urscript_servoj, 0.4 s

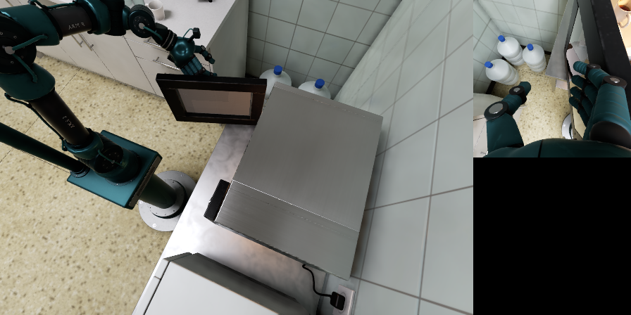R joints 9 4 117 46 26 122, 435 -286 1126, 20 -68 -70, -96 -28 0, 65, tips 0 -45 145, 35 39 147, 12 39 147, -12 39 147, -35 38 147. Camera -60 -609 1752, 32 14 -94, 39 -92 0
servoj([0.1521, 0.0736, 2.0418, 0.8023, 0.4570, 2.1240])
rq_move(123)
set_thumb([0.000, -0.045, 0.145])
set_index([0.035, 0.039, 0.147])
set_middle([0.012, 0.039, 0.147])
set_ring([-0.012, 0.039, 0.147])
set_little([-0.035, 0.038, 0.147])

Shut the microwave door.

servoj([0.1475, -0.0631, 2.3199, 0.9158, 0.2931, 2.2419])
rq_move(169)
set_thumb([0.000, -0.026, 0.143])
set_index([0.035, 0.028, 0.146])
set_middle([0.012, 0.028, 0.146])
set_ring([-0.012, 0.028, 0.146])
set_little([-0.035, 0.028, 0.146])
